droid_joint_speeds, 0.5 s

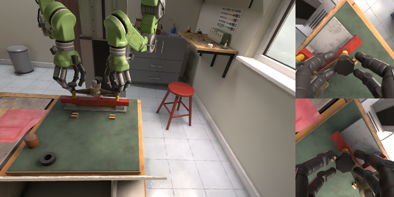R joints -30 -60 72 100 122 145 4, 275 -86 139, 1 0 -100, -84 54 0, 33, tips 19 -25 147, 18 24 146, -18 25 147, -18 -25 146. L joints -26 -50 56 111 108 161 0, 274 104 137, 1 0 -100, 70 71 0, 34, tips 18 25 146, 18 -25 147, -18 -25 147, -18 25 146. Torso joints 715. Base. Camera 872 153 487, -82 13 -55, 7 99 12

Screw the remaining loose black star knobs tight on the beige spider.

[0.00, 0.01, -0.01, 0.01, 0.00, 0.00, -2.24, 0.73, 0.000, 0.000, 0.000, 0.000, 0.000, 0.000, 0.000, 0.000, 0.000, 0.000, 0.000, 0.000, 0.01, -0.06, 0.07, -0.03, 0.13, -0.13, 2.30, 0.73, 0.000, 0.000, 0.000, 0.000, 0.000, 0.000, 0.000, 0.000, 0.000, 0.000, 0.000, 0.000, 0.000, 0.000, 0.000, 0.000]
